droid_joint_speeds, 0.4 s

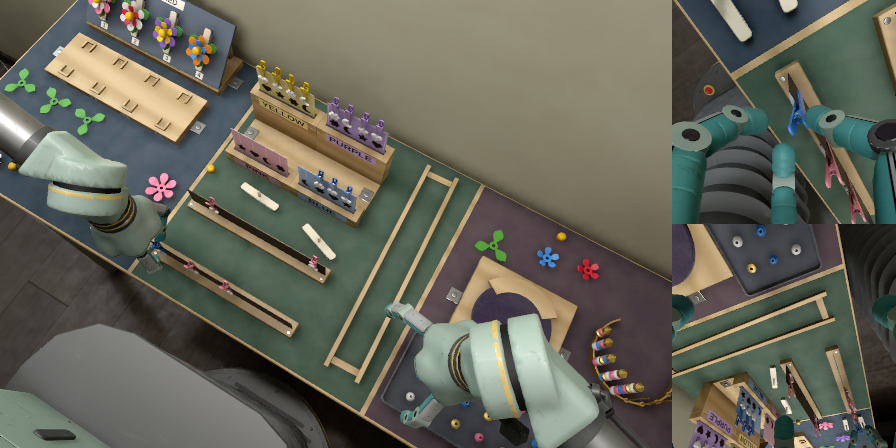R joints 78 59 -75 136 -126 105 94, 365 -218 199, 6 17 -98, -62 78 9, 135, tips 0 -76 146, 65 37 147, -65 38 146. L joints 96 50 -127 139 -135 78 71, 314 227 86, 0 0 -100, 100 1 0, 27, tips 0 26 147, 18 -11 146, -16 -9 147. Torso joints 413. Base. Camera 224 -139 897, 32 16 -93, 51 -86 3

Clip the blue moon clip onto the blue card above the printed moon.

[0.00, 0.00, 0.00, 0.00, 0.00, 0.00, 0.00, 0.05, 0.000, 0.000, 0.000, 0.000, 0.000, 0.000, 0.000, 0.000, 0.000, 0.00, 0.00, 0.00, 0.00, 0.00, 0.00, 0.00, 0.87, 0.000, 0.000, 0.000, -0.011, 0.007, 0.000, 0.011, 0.006, 0.000, 0.000, 0.000, 0.000, 0.000]
